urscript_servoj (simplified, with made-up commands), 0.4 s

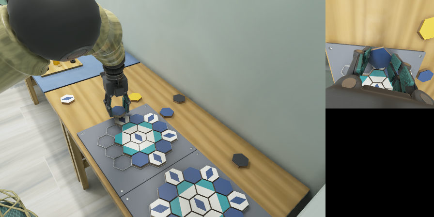R joints 131 33 35 112 -64 -54 -20, 693 -186 869, 1 0 -100, 96 -27 1, 55. Torso joints 547. Base. Camera 304 -825 1488, 55 54 -64, 74 -67 6
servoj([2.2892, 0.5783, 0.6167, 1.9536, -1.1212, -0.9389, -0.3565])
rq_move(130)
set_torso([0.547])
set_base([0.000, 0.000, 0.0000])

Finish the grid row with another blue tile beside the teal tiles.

servoj([2.3822, 0.6377, 0.5063, 2.0668, -1.1507, -0.8969, -0.0981])
rq_move(134)
